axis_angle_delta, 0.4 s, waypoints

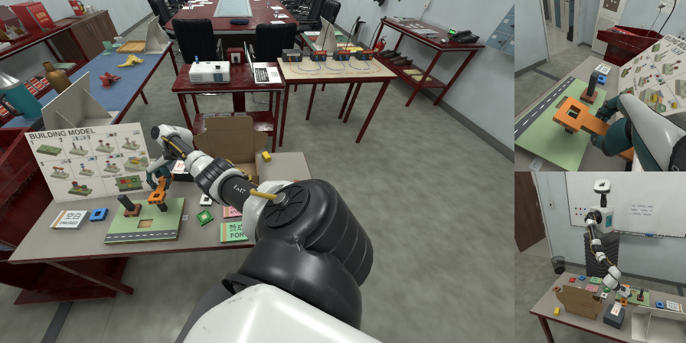R 577 -343 101, -17 31 -94, 87 50 1, 22, tips 15 30 124, 24 67 125, 6 67 125, -10 43 56, -22 41 51. Base. Head -65 48. Camera 27 -74 729, 28 -60 -75, -90 -43 0

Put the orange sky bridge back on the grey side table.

position: -2.3 3.9 3.1; rotation: -0.88 -0.48 -0.01 6.7; gripper: 0.7; thumb: 0.3 3.1 -1.3; index: -0.2 -1.7 -0.6; middle: -0.1 -1.5 -0.6; ring: 0.0 0.0 0.0; little: 0.1 -0.1 0.1
base: 0.0 0.0 0.0
